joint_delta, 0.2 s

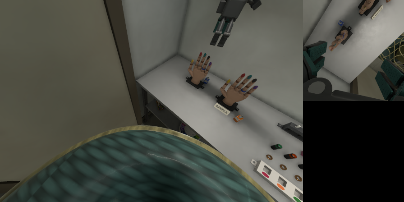R joints 132 28 65 98 -54 -83 -31, 704 -36 1114, 0 0 -100, -100 -1 0, 112. Torso joints 529. Camera 115 29 1366, 51 23 -83, 41 -91 0

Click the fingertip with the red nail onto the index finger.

done
